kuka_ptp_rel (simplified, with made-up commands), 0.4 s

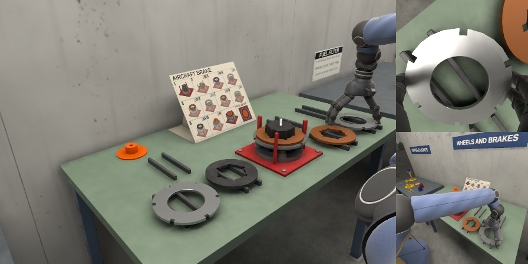R joints 40 137 -70 91 -68 37 36, 89 -1002 24, 6 2 -100, 93 37 7, 152, tips 0 -102 171, 15 90 174, -15 91 174. Torso joints 304. Base. Camera 244 291 513, 34 -85 -41, -94 -35 -4

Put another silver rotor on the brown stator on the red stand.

PTP_REL {A1 -0.24, A2 0.14, A3 0.24, A4 -0.18, A5 -0.19, A6 0.29, A7 -0.19}
GRIP(152.0)
SET_thumb({thumb_x 0.0, thumb_y -1.2, thumb_z -0.1})
SET_middle({middle_x 0.0, middle_y 1.6, middle_z 0.2})
